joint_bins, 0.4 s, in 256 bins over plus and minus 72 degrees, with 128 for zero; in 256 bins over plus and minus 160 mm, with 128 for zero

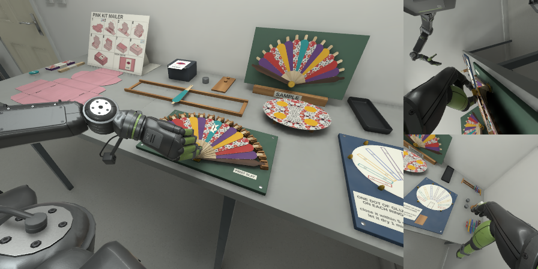R joints 143 63 -97 85 97 -98 22, 439 -385 1163, 0 0 -100, 100 0 0, 96, tips 15 -12 123, 21 106 124, 4 106 125, -13 107 122, -28 104 102. L joints 65 109 -69 135 153 -32 -140, 360 262 929, 85 -25 -47, 28 96 0, 5, tips 15 -32 124, 16 -60 124, 7 -45 63, -10 -43 56, -22 -42 51. Torso joints 272. Base. Head 35 40. Camera 89 49 1251, 63 44 -64, 58 -82 0

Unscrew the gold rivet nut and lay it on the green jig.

128 128 128 128 128 128 128 255 128 128 128 128 128 128 128 128 128 128 128 128 128 128 128 120 133 134 140 109 151 153 0 128 128 128 128 128 128 128 128 128 128 128 128 128 128 128 129 128 128 128 128 128
